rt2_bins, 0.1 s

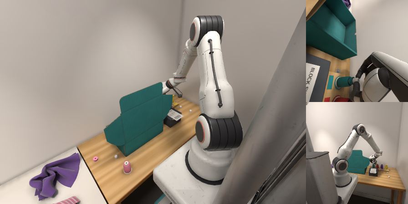R 629 -218 95, 41 -16 -90, 47 88 5, 2, tips 24 49 153, 26 81 156, 9 64 89, -14 61 79, -32 60 72. Base. Camera -63 377 675, 65 -54 -53, -64 -77 -1

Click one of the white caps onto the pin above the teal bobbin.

0 128 128 127 128 128 128 255 128 128 128 128 128 128 128 128 128 128 128 128 128 128 128 128 128 128
